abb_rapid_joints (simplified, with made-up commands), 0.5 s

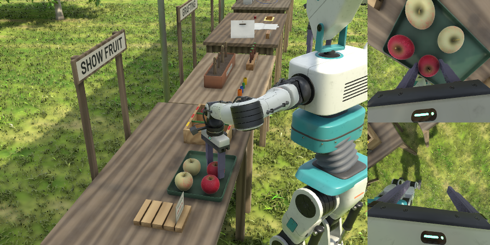R joints -10 132 27 102 -47 92 -152, 377 -341 326, 0 0 -100, 0 -100 0, 128. L joints 65 116 -86 138 83 -69 -73, 208 436 37, 0 0 -100, 99 -11 0, 68. Torso joints 378. Base. Camera -846 1275 926, 74 -50 -45, -57 -82 -4
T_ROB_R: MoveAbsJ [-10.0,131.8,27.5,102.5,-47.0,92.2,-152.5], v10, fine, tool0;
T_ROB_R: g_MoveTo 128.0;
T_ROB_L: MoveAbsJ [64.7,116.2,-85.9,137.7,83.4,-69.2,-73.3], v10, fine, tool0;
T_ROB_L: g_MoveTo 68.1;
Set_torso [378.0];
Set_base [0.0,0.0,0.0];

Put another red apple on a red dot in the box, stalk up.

T_ROB_R: MoveAbsJ [-10.1,131.8,27.4,102.6,-47.1,92.0,-152.5], v10, fine, tool0;
T_ROB_L: MoveAbsJ [70.3,117.5,-75.9,138.6,93.5,-81.0,-74.5], v150, fine, tool0;
T_ROB_L: g_MoveTo 60.4;
Set_torso [379.1];
